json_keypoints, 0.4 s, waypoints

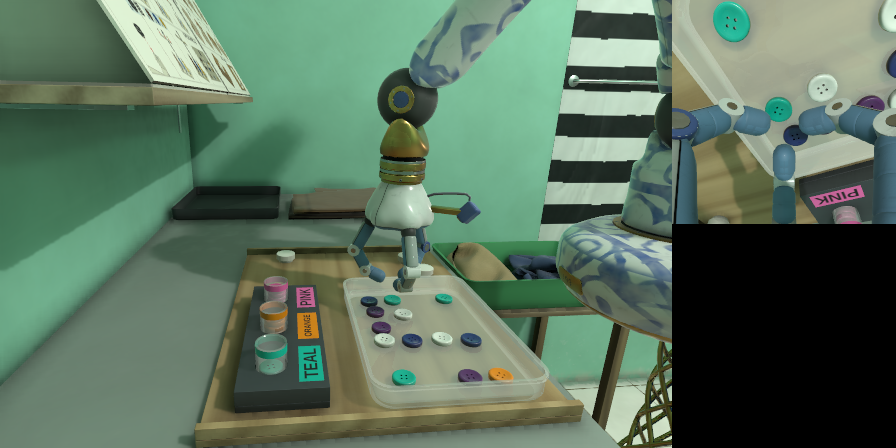R 484 49 845, 1 -2 -100, 75 66 -1, 25, tips 0 -20 133, 18 10 133, -18 10 133. Base. Camera 570 592 1092, 0 -96 -28, -100 0 2
{"arm": {"points": [483.2, 51.1, 964.8, 467.1, 34.0, 845.0, 500.8, 63.8, 844.7], "thumb": [0.0, -19.9, 133.1], "index": [18.0, 10.4, 132.7], "middle": [-18.0, 10.5, 132.7]}, "base": [0.0, 0.0, 0.000]}

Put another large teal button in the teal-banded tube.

{"arm": {"points": [483.2, 44.5, 963.4, 464.4, 31.0, 843.5, 500.7, 57.2, 843.2], "index": [17.5, 10.6, 132.5], "middle": [-17.1, 10.0, 133.2]}}
